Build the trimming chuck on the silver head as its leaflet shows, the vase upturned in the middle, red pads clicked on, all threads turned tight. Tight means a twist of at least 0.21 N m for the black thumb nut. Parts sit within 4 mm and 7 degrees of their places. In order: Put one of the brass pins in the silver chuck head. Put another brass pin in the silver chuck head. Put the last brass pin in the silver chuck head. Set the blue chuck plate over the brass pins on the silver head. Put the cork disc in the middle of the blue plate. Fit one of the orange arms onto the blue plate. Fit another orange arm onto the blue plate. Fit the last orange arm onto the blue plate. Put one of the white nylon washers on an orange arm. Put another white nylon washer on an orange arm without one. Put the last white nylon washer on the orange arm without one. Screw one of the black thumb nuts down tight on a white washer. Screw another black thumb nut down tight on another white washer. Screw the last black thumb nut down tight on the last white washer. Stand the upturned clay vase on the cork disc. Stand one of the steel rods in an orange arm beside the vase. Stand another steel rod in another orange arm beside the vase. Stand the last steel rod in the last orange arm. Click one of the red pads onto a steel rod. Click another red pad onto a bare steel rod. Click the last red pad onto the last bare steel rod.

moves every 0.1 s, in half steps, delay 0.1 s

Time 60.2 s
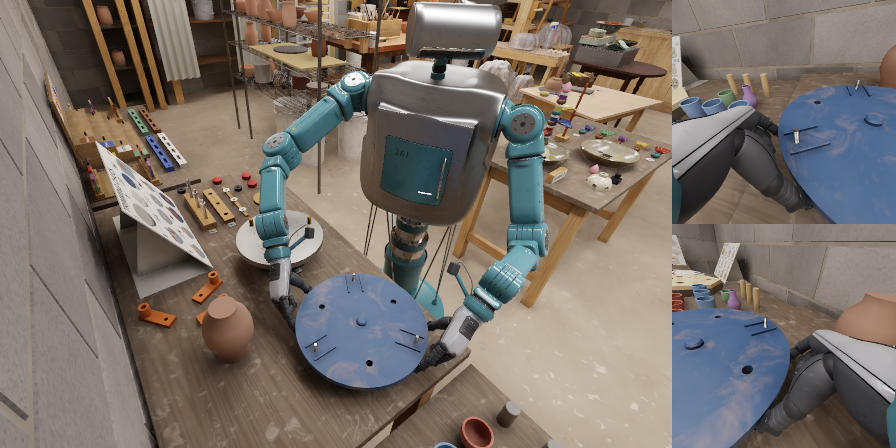C538 R482668379553583482467500406063t513492623i516597626m506543575e460615482 L548668356447583518532500595063t513508622i516404626m506456574e630644423

Rt506501500
R510492497 L492492503i502502501
R510486497 L492486503i502503501
R510476497 L492478503
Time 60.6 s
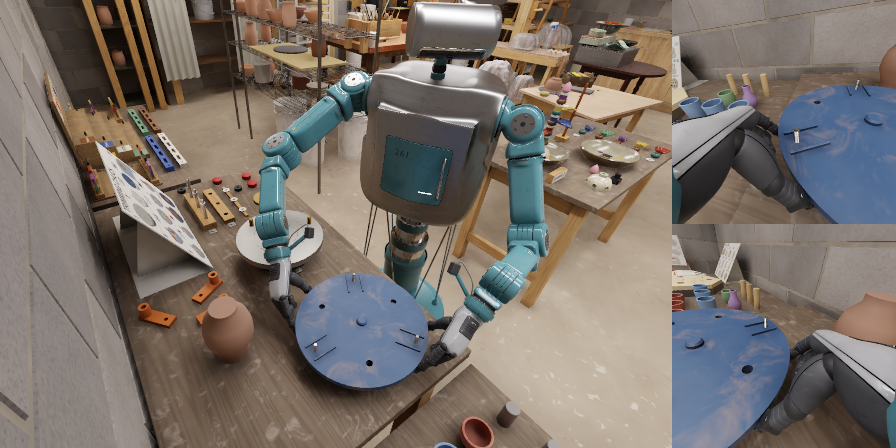C538 R482667379553583482467500406062t514493623i516597626m506543575e460614482 L548667356447583518532500595063t513508622i516404626m506456574e630644423

R510460497 L494462505i502504501
R510446497 L492446506i502504501
R509430498i502498500 L489430506i502504501
R506420501e478462502 L487422510
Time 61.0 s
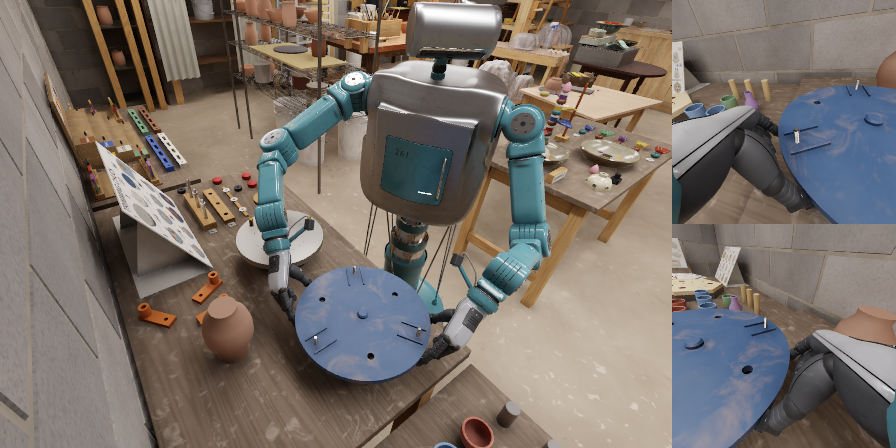C538 R482658379553583482467500406062t514493622i516596626m506543575e457611483 L548658356447583518532500595063t514508622i516405626m506456574e630642421

R499424511i502499500 L480424520
R491436525 L472436532
R478452540i502499501 L460454547
R470466552i502498501 L450470560
